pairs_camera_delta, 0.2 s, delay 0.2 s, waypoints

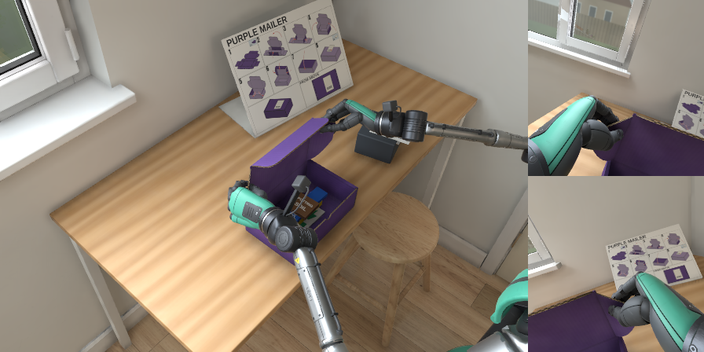R 150 -122 1245, -85 44 30, -26 -84 49, 0, tips 16 42 124, 21 55 127, 4 53 125, -12 52 121, -28 50 109. L -32 25 1107, 2 -27 96, 96 26 6, 0, tips 15 -43 124, 19 -56 125, 4 -53 125, -12 -51 121, -27 -50 109. Base. Camera 1014, 0 -68 -73

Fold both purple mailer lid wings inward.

R: position x=-6 y=+9 z=-8 rotation rx=+1.0 ry=+1.8 rz=+9.3 thumb thumb_x=+3 thumb_y=+27 thumb_z=-14 index index_x=-2 index_y=-20 index_z=-9 middle middle_x=+0 middle_y=-6 middle_z=-2 ring ring_x=+0 ring_y=-2 ring_z=-1 little little_x=+1 little_y=-1 little_z=-1 | L: position x=+11 y=-4 z=+6 rotation rx=+4.5 ry=-6.6 rz=-4.8 thumb thumb_x=+3 thumb_y=-25 thumb_z=-12 index index_x=+0 index_y=+17 index_z=-8 middle middle_x=+1 middle_y=+7 middle_z=-4 ring ring_x=+0 ring_y=+3 ring_z=-1 little little_x=+0 little_y=+0 little_z=+0 | base forward=+0 left=+0 turn_left=+0.0
